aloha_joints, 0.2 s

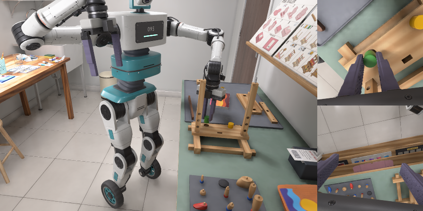R joints 150 88 -112 121 -70 114 -157, 313 -394 1149, 14 3 -99, -26 97 0, 128. L joints 85 14 -106 77 -90 73 158, 499 53 841, -1 0 -100, 100 9 -1, 26. Torso joints 397. Base. Camera 961 -850 1379, -59 68 -44, 74 67 3
[1.490, 0.247, -1.848, 1.336, -1.575, 1.270, 2.766, 0.20, 2.627, 1.531, -1.955, 2.115, -1.217, 1.983, -2.741, 1.00, 0.397, 0.000, 0.000, 0.000]

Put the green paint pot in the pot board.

[1.485, 0.235, -1.847, 1.319, -1.578, 1.266, 2.761, 0.16, 2.627, 1.532, -1.955, 2.115, -1.216, 1.983, -2.741, 1.00, 0.397, 0.000, 0.000, 0.000]
